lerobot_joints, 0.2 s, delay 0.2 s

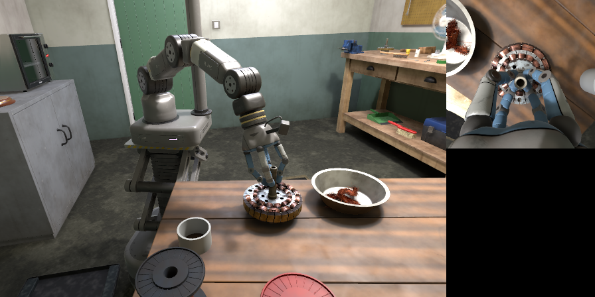R joints -46 59 50 -1 44 136, 464 439 86, 32 32 -89, 6 -95 -31, 11, tips 0 -14 123, 14 0 123, 0 10 123, -10 0 123. Torso joints 126. Camera 1004 438 406, -90 -18 -41, -18 98 -4
{"j1.pos": -45.7, "j2.pos": 59.5, "j3.pos": 49.6, "j4.pos": -1.1, "j5.pos": 44.3, "j6.pos": 135.7, "grip.pos": 8, "thumb_x.pos": 0.0, "thumb_y.pos": -14.2, "thumb_z.pos": 122.9, "index_x.pos": 14.0, "index_y.pos": 0.0, "index_z.pos": 123.3, "middle_x.pos": 0.0, "middle_y.pos": 9.9, "middle_z.pos": 123.0, "ring_x.pos": -10.1, "ring_y.pos": 0.0, "ring_z.pos": 123.2, "t1.pos": 126.4}

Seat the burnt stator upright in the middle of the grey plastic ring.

{"j1.pos": -45.7, "j2.pos": 59.4, "j3.pos": 49.7, "j4.pos": -1.1, "j5.pos": 44.1, "j6.pos": 135.7, "grip.pos": 0, "thumb_x.pos": 0.0, "thumb_y.pos": 3.5, "thumb_z.pos": 113.4, "index_x.pos": -12.7, "index_y.pos": 0.0, "index_z.pos": 106.5, "middle_x.pos": 0.0, "middle_y.pos": -13.7, "middle_z.pos": 106.3, "ring_x.pos": 12.8, "ring_y.pos": 0.0, "ring_z.pos": 106.2, "t1.pos": 126.4}
